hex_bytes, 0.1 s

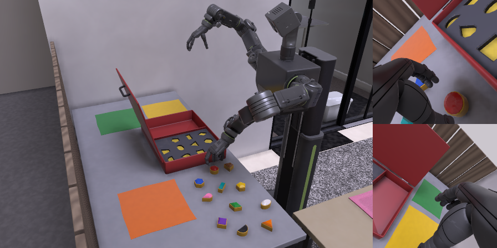R 54 513 1681, 0 100 0, -96 0 -27, 81, tips 13 -10 103, 18 89 104, 3 89 105, -11 90 102, -24 88 86. L 115 885 1171, 0 100 0, 92 0 40, 56, tips 13 -5 104, 20 -73 106, 5 -74 105, -8 -34 56, -17 -33 50. Base. Camera 951, -1 51 86, 100 2 0

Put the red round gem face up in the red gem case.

8008008008008008000008008008008008008008008008008008008008008008008078018368008008004D0800800800800800800800800800800800800800800800800800800
